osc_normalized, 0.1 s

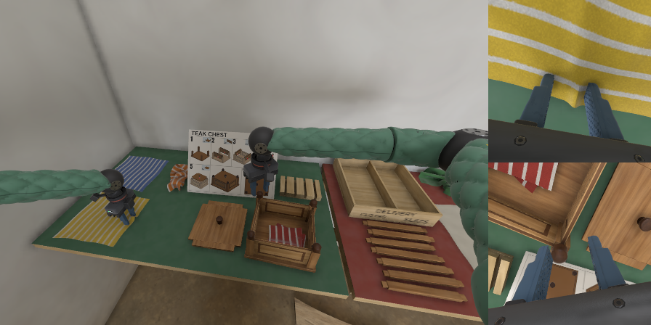R 679 -136 187, 0 0 -100, -32 95 -1, 41. L 755 399 14, 0 0 -100, 96 -28 0, 35. Camera 150 -10 718, 79 -10 -60, -13 -99 0

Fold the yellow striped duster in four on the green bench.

[0.000, 0.000, 0.000, 0.000, 0.000, 0.000, 0.26, 0.000, 0.000, 0.000, -0.004, -0.005, 0.000, 0.37]
